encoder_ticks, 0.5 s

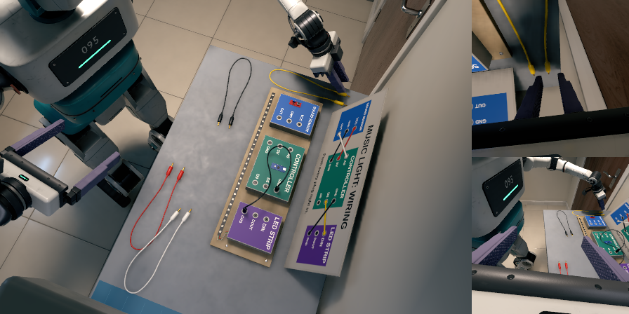R joints 54 64 -16 114 -39 90 -37, 315 -169 357, -15 86 -49, 99 15 -4, 128. L joints 59 67 -64 87 -126 59 -135, 608 497 54, 56 20 -80, -33 94 0, 30. Torso joints 343. Camera 732 -214 1071, -21 28 -94, 78 63 2
2661,2781,1863,3345,1599,3077,1626,128,2720,2811,1319,3042,610,2717,515,30,343

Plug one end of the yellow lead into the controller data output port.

2661,2781,1862,3345,1599,3078,1626,128,2706,2809,1315,3035,602,2690,513,30,343
